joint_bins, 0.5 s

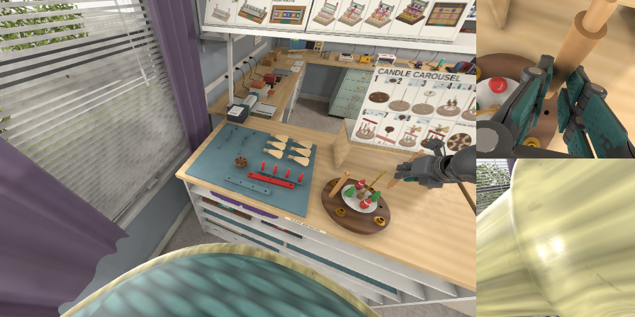R joints 155 59 17 130 -113 -46 73, 678 -366 211, 60 -2 -80, -3 -100 0, 17. Torso joints 670. Camera 124 29 660, 64 26 -72, 38 -93 0

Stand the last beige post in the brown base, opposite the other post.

149 181 84 149 53 141 116 18 129
